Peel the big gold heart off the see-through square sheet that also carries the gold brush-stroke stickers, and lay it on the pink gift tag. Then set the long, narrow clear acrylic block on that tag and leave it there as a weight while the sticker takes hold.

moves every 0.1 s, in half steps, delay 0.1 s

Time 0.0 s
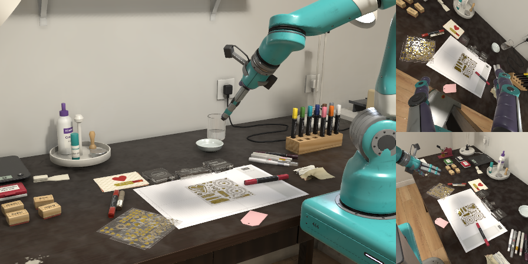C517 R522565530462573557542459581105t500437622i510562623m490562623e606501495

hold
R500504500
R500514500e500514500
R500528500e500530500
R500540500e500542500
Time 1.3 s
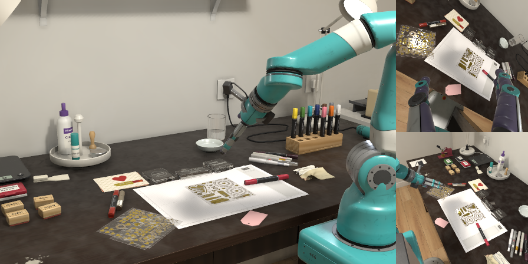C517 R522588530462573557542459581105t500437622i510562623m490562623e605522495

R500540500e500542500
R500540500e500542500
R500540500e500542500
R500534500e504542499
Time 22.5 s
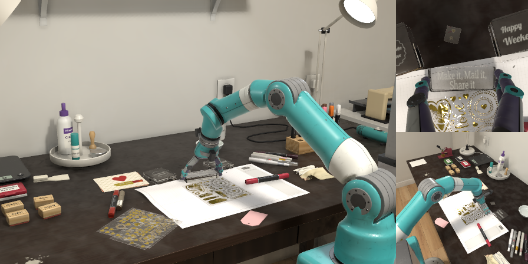C517 R503638604484593534591500542105t500438622i510560622m490561623e555563538

R520462435500490500500
R528476415500488500500
R530490405500486500500
R532500403499486498500
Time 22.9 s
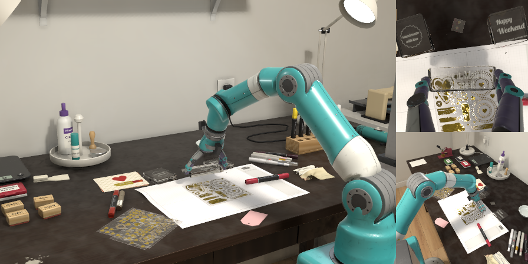C517 R508632590482592533588500548105t500438622i510560622m490561623e562550527

R528504410499488498500
R521512437497492499500
R512520463
R504516483497498499500
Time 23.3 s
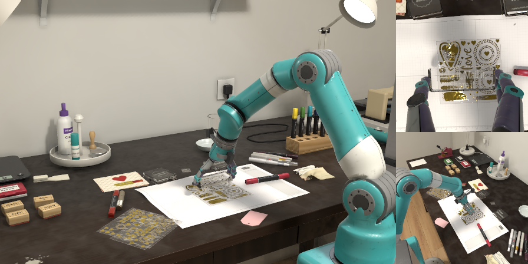C517 R513634574479593532584500555105t500438622i510560622m490561623e566545520

Rt500519505i500479504
hold
hold
R497510503
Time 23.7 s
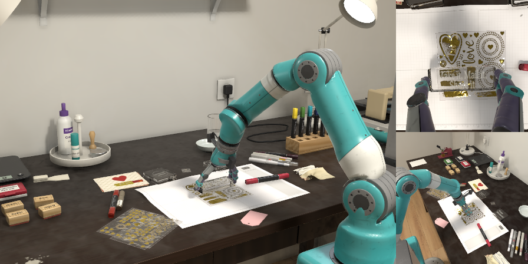C517 R513635573480593531583500555105t500438622i510560623m490561623e566545520

R495520504
R495522504500502500500
R496518501
R498514501
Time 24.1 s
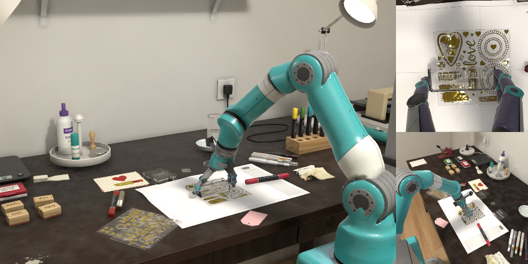C517 R512640574480593531584500554105t500438622i510560623m490561623e563547522

R498512501
R500508500i500478504m500489504
Rt500514504i500483504m500492503
Rt500505502i500495502m500497501
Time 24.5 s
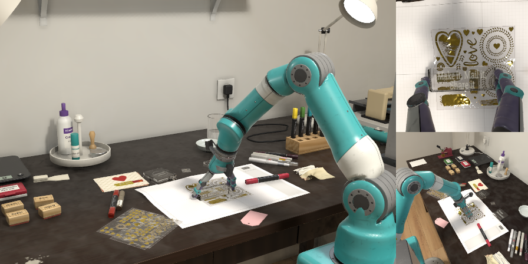C517 R512641574480593531584500554105t500438622i510560623m490562623e563547523

Rt500499500i500501500m500501500
Rt500498499i500502500m500502499
Rt500497499i500503500m500503499
Rt500497498i500504499m500504498
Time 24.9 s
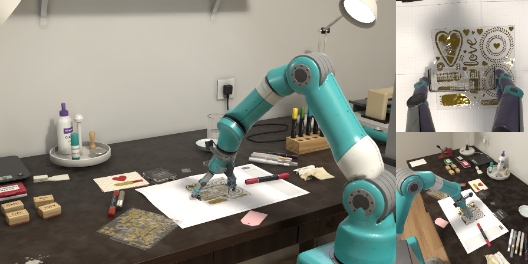C517 R512641574480593531584500554105t500435621i510563622m490564622e563547523

Rt500493496i500508496m500506496
Rt500496497i500506497m500505497
hold
hold
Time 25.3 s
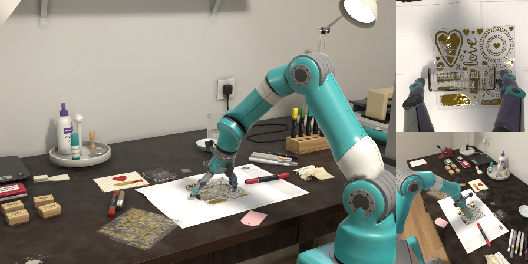C517 R512641574480593531584500554105t500430618i510570619m490569619e563547523

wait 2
R500498500
R498480501499498498500
R492462507500496494500
R468464527498496488500
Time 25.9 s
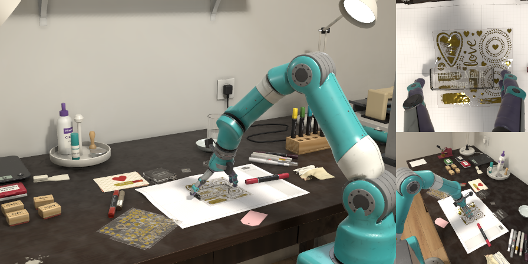C517 R511637574481593531583498556105t500430618i510570619m490570619e563547522

R441480548496494484500
R437494549495496487500
R451498540497496493500
R474500521500498496500
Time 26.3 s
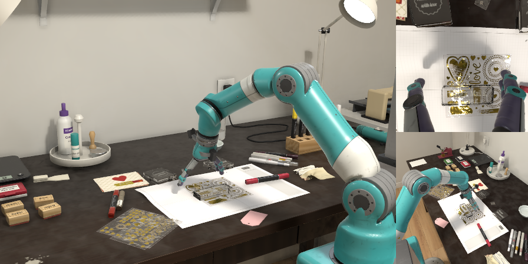C517 R500634584489596527581492559105t500430618i510570619m490570619e554556529

R490500508
hold
hold
hold
Rt500501501i500499501m500499501
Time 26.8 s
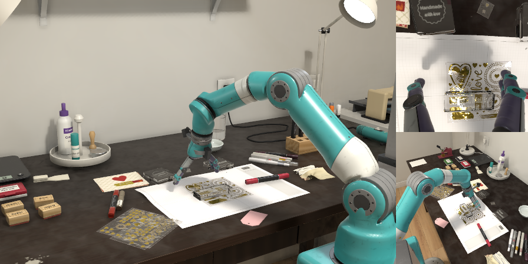C517 R499634584490595528581491559105t500430618i510570620m490570619e553558529

Rt500503502i500497502m500497502
Rt500505503i500494503m500494503
Rt500506503i500494503m500494503
Rt500504503
hold
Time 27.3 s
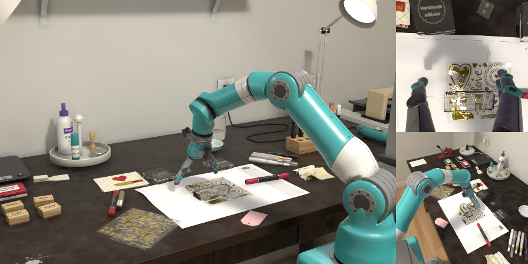C517 R499634584490595528581491558105t500435622i510564623m490564622e553558529

Rt500501501
hold
Rt500505500i500495500m500494500
R498504501498500501500t500512500i500487501m500487501
R498508501i500488500m500487500
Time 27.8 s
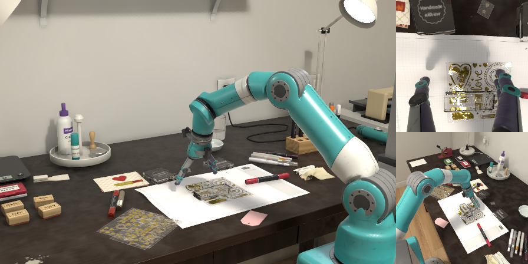C517 R499634584490595528581491559105t500439623i510560623m490560623e553558530

R498510501497500499500t500510500i500489500m500488500
R500510500t500508499i500490499m500489498
R499508503497500499500t500506500i500489496m500488494
R499508503497500499500t500506500i500488492m500488490
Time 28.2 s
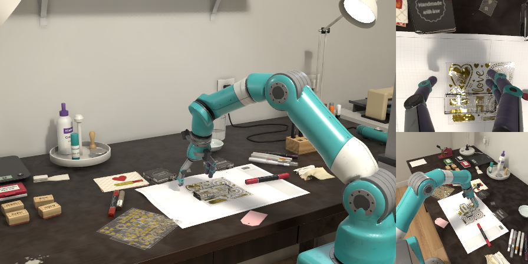C517 R499637584490596526581492559079t500452622i510546623m490544623e552559531

R498508501497500499500t500506498i500487487m500488488
R500510500497502499500t500507495i500489489m500489491
R498510501497502499500t500508491i500490493m500490495
R498508501497500499500t500509488i500490497m500490498
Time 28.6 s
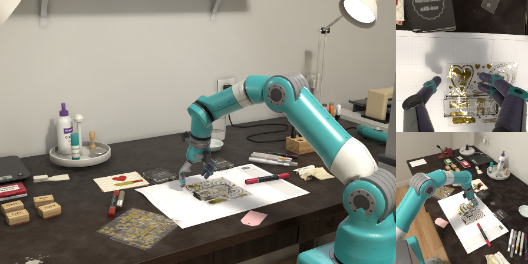C517 R499638585491597524581492558055t500459620i510530611m490529610e551561532

R498508501497500499500t500511490i500494499m500494499
R501510502497500499500t500509494i500495500m500494500
R499510503497500499500t500507498i500495500m500496500
R498508501497500499500t500506499
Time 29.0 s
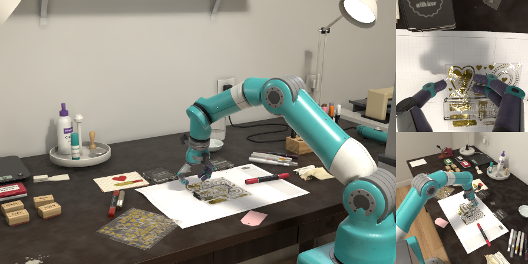C517 R498640585492597523581493558036t500471609i510522609m490521609e550563533

R498508501t500508500
R498510501499500498500t500506499i500500499m500499499
R500514500t500506499i500499499m500498499
R500518500t500499500i500499500m500499500
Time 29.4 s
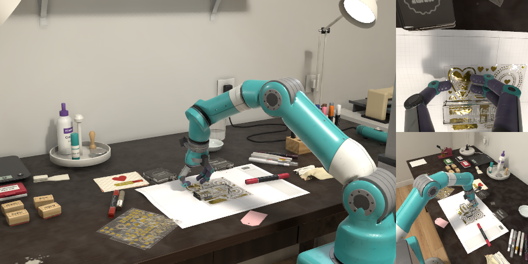C517 R498643585494597521581492558025t500479608i510519609m490518609e549564533

R500518500t500500499i500497500m500498500
R500516500t500500501i500500501m500501501
Rm500501500
R500506500t500504501i500498500m500498500
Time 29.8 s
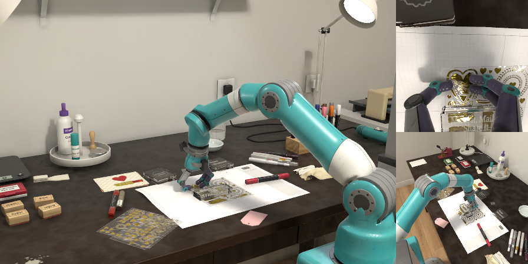C517 R498645585493597522581493558024t500479607i510518609m490518609e548565534

R503506501499500498500t500502500m500498500
R506506504500500496500t500504499i500496499m500496499
R507506506t500506498i500495498m500495498
R508506505m500495498
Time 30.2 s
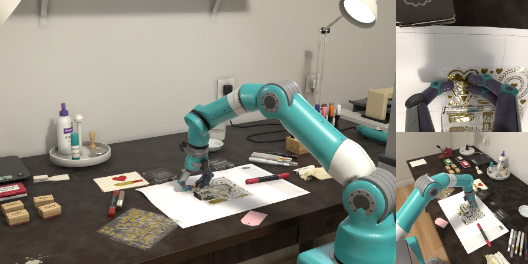C517 R499645585495597522581491558018t500482607i510515608m490516608e548565534

R508504503
R506502504t500503500i500497500m500496500
R506502504t500503500i500498500
R506502504i500497500
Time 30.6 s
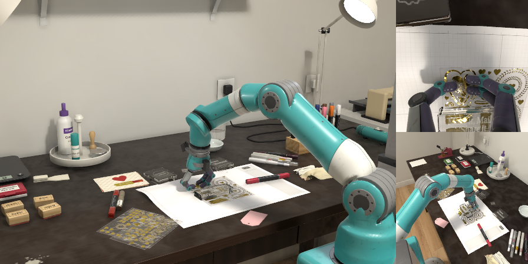C517 R500646586495597522581491558009t500487606i510511607m490511607e549565534

Rt500503499m500497500
Rt500503499i500497499m500497500
Rt500503500i500497500
R500500500t500503500m500497500
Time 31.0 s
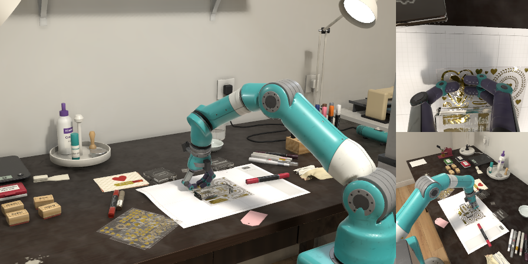C517 R500646587495597522581491558004t500490605i510508607m490509606e549565535

Ri500498500
Rt500503500i500497500m500497501
hold
Ri500497500m500497500
Rt500503500m500497500
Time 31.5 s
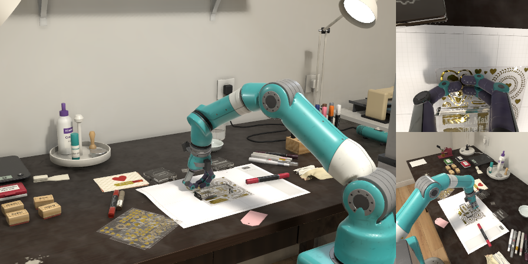C517 R500645587495597522581491558000t500493606i510504607m490506607e549565535

Rt500503499i500497499m500496499
hold
Rt500503499
hold
R500500500
R500498500i500497499m500496499
R498494501
R500490500
R500488500t500504498
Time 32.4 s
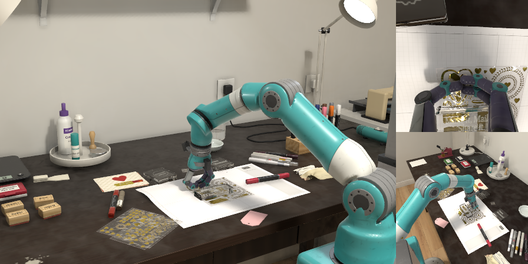C517 R500645587495597522581491558000t500494606i510504608m490504608e549564534

R502490499i500496499m500497499
hold
hold
R500498500t500504498m500497499
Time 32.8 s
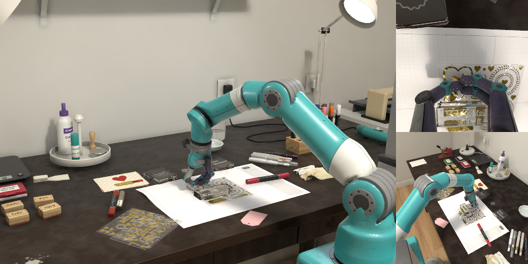C517 R501643587495597522581491558000t500494607i510504608m490503607e550564534

R499492498i500496498
R501484497t500505497
R503480497
R504478494
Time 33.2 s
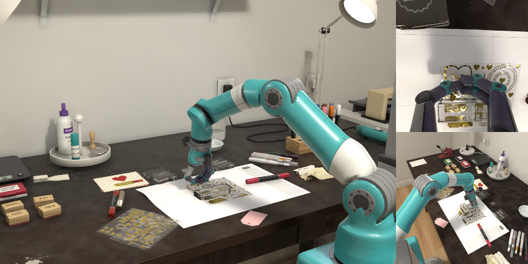C517 R501640586495597522581491558000t500494607i510504609m490502608e551563533

R505474492
R508472486
R511470483
R511472483
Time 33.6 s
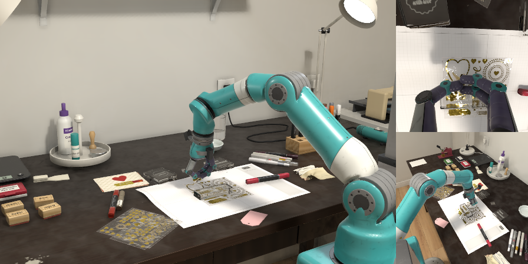C517 R503634583495597522581491558000t500494607i510504609m490502608e553558531

R507482489
hold
hold
hold
R508500488503506503500t500504497
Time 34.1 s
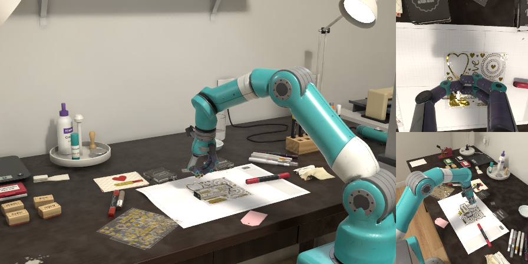C517 R503632582495597522581491558000t500494607i510504609m490502608e554557529

R519500476508514505500t500504498i500496498
R530498461512522508500m500498499
R537496452515526511500
R545496443516528513500
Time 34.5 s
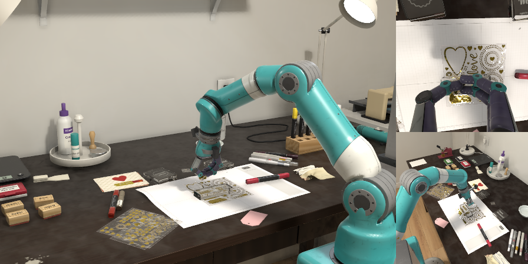C517 R509632575493595531589492546000t500494608i510504609m490502608e560549522

R551498436516530513500
R549500437515532511500i500497499
R548502439515532511500
R545502444512532510500
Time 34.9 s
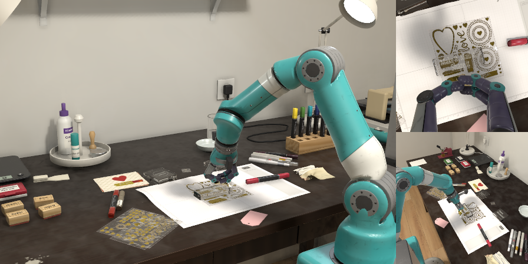C517 R519632562492590543597497525000t500496607i510502608m490502608e569541511

R541500450505532507500
R538502458493530503500m500498500
R533506464480528499500t500502499
R532506466473526497500
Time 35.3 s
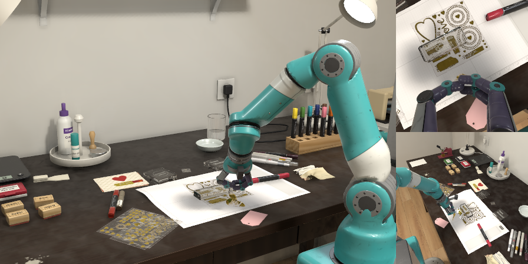C517 R528632553498591542600500504000t500496607i510501608m490502608e573538506

R528504468471526496500i500498499
R530506467469526497500m500498499
R533508464471526498500
R534510466471526498500
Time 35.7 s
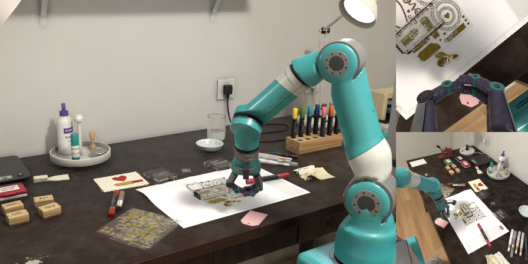C517 R534633547505597524599498488000t500496607i510501608m490501608e576538507

R531514469473524497500t500501500i500499500m500499500
R521524477482516498500i500500501
R513532484491508499500i500499500
R506524493t500501500i500500499m500499500
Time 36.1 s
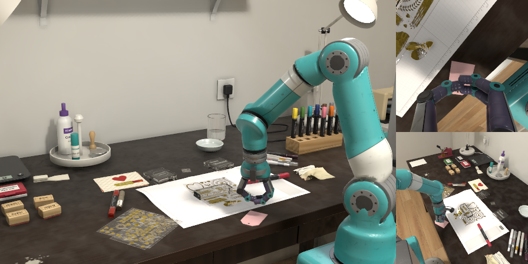C517 R539637540509599508596494474000t500496608i510502609m490502609e575538508

R502510499m500500499
hold
Ri500499500
Rt500501499m500499500
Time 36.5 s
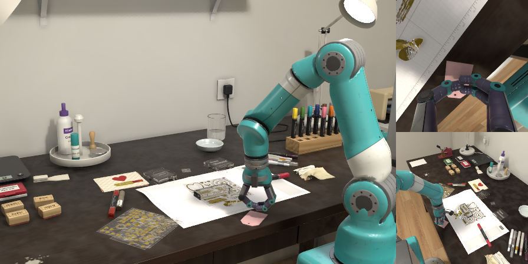C517 R540640540509599508596494474000t500496608i510502609m490502609e575538509

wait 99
R495498504500488500500
R490496508500472500500t500499500i500502500m500502500
R484496515501454502500t500493501i500508501m500508501
R479494519501442504500t500487501i500510500m500510500
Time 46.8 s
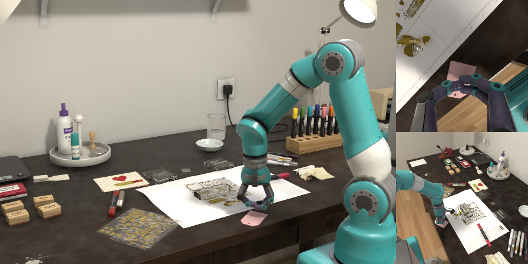C517 R537639542506599509600494498000t500493608i510505609m490506609e574538509

R478494521503436503500t500487501i500513500m500514500
R478494521503434503500t500491500i500511500
R479496523503434501500i500507500
R477498524503434501500
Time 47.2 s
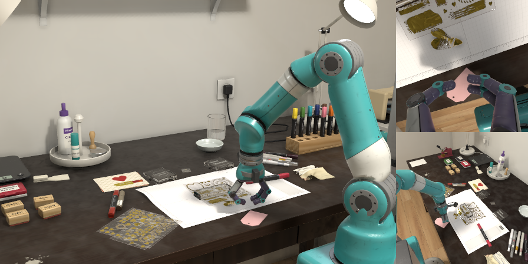C517 R533638546500599512592495539020t500482608i510516609m490517609e574539510

R476500522503432503500
R476500522503432503500
R479500523503432503500
R479502523501432504500
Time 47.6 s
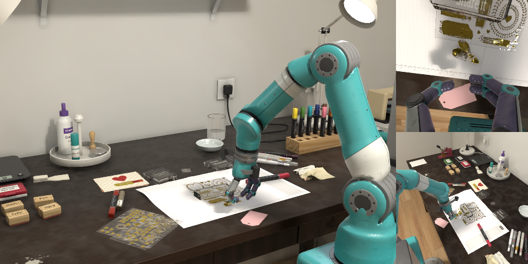C517 R528638551492599512563495578022t500481608i510517609m490518609e572540513

R478504521501432504500
R476506522503432503500
R478508521503434503500
R479508523503436503500
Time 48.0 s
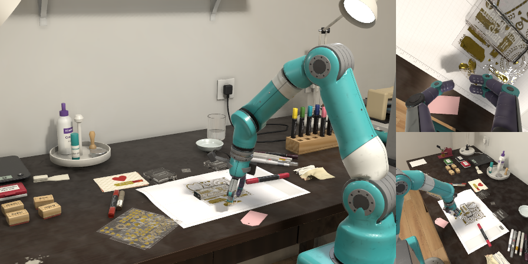C517 R523639555485599508519495598022t500481608i510517609m490518609e570542517

R482506520503446501500
R488506513503460501500
R493504505501478502500
hold
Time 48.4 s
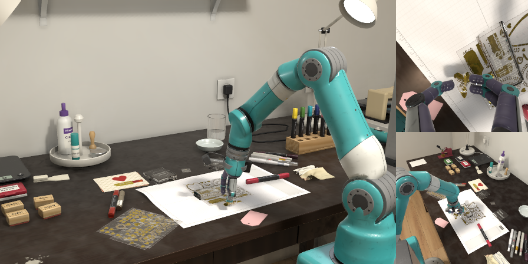C517 R520640558482598504489494599022t500481608i510517609m490518609e568544520

hold
R500498500
R500500500t500502500
R501508502502500499500i500499500m500498500
R501516502504500500500
R500520500
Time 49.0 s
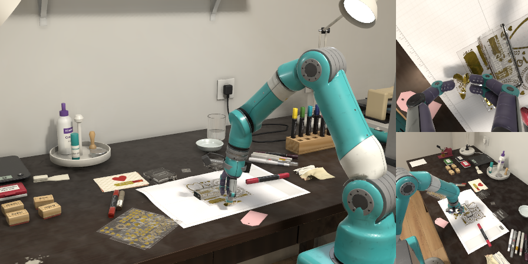C517 R520642559482598506489492599019t500483608i510517609m490517609e567544521

R502520499i500499500
R500518500
R500514500
hold
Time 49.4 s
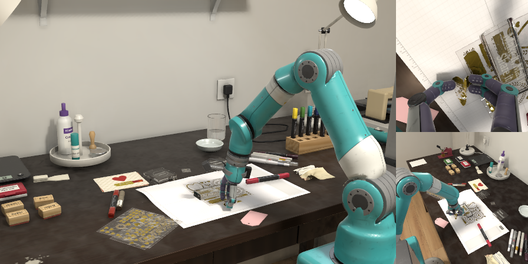C517 R520645558482598506489492599018t500483608i510516609m490516609e566545522

R500506500
Rt500501500i500498500m500498500
Rt500503499i500496499m500496499
Rt500505498i500495498m500495498
hold
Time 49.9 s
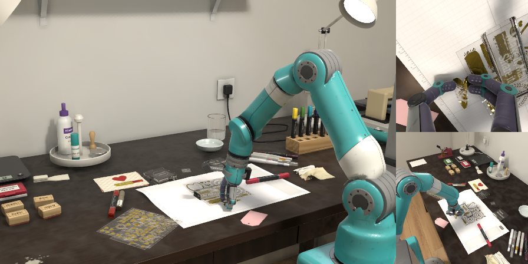C517 R520646558482598506489492599015t500485606i510514609m490514608e566545522

Rt500504499m500496499
Rt500503500i500498499
Ri500498500
Rt500502500i500498500m500497501
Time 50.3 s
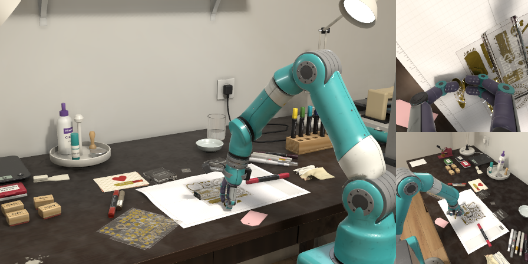C517 R520646558482598506489492599007t500489605i510511607m490511606e566546522

Rt500503500i500498500
Ri500498500
Rt500503500i500498500m500497500
Ri500497500
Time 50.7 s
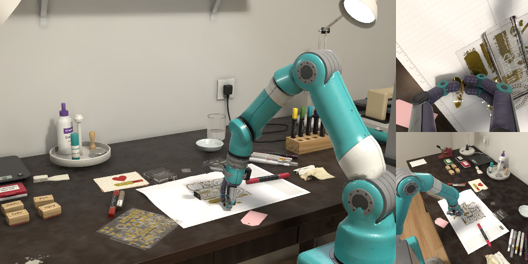C517 R520646559482598506489492599004t500491606i510509607m490510607e566546522

Rm500497500
Rt500503499m500497500
Ri500497499m500497500
Rm500497500
Ri500497499m500497500
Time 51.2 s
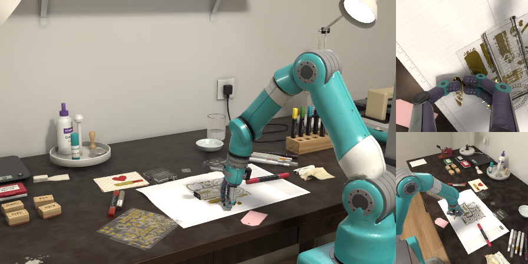C517 R520646558482598506489492599001t500491606i510507607m490507607e566545522

Rt500504499
hold
Ri500497500m500497500
R498502501
R498498501
R500494500t500504498i500497499m500496499
R500490500
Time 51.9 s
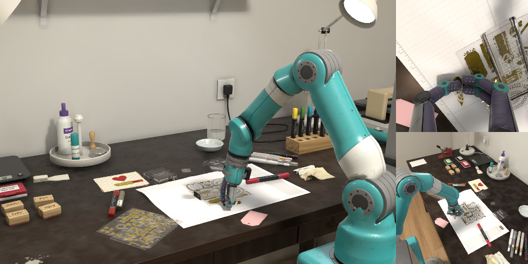C517 R520645558482598506489492599000t500495605i510504607m490505607e566545522

R500486500t500503499i500497499
R501482497m500498500
R504478494t500502500
R505476492t500502500m500498500
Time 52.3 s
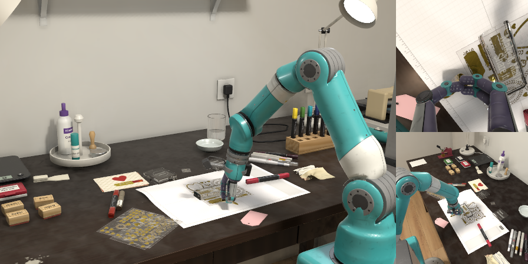C517 R521642558482598506489492599000t500496605i510503607m490503607e568544520

R504484494t500503499i500498499
Ri500497499m500497499
hold
hold
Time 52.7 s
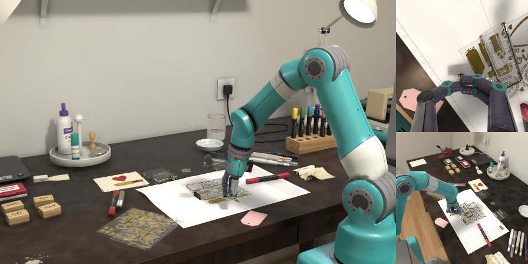C517 R521640557482598506489492599000t500496606i510503607m490503608e569543519

hold
R503498497500506500500
R506498493500514500500
R511498489500524500500
R512498487500532500500
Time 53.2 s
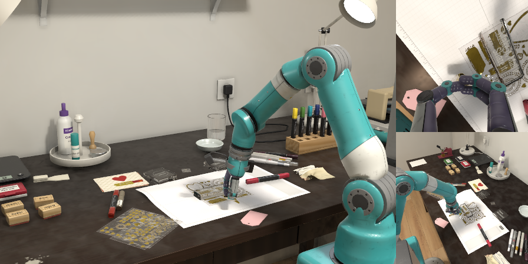C517 R523639556482598508499492600000t500496606i510503607m490503608e570542517

R513498484500536500500
R515500484501536497500
R515500484501536497500
R515498484500536500500
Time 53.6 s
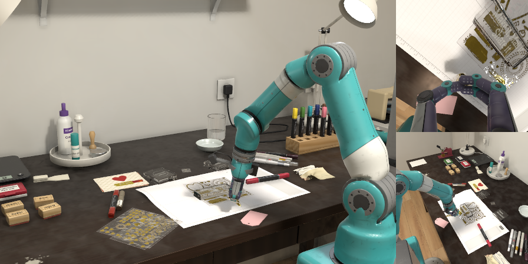C517 R526639553486598513524491597000t500496606i510503607m490503608e572540514

R515500484500536500500
R515500484500536500500
R515500484500536500500t500503499
R515502484499536498500
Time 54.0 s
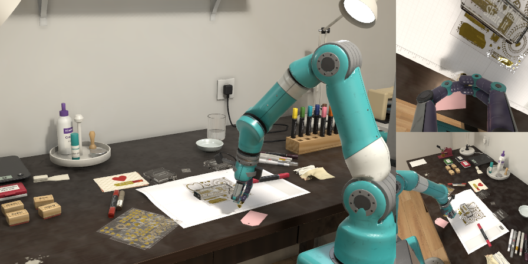C517 R529639549489598516549491587000t500496606i510503607m490503608e574539511

R515502484501536497500m500497499
R515502484502538499500t500503499i500497499
R515502484500538500500
R515504484500536500500m500497499
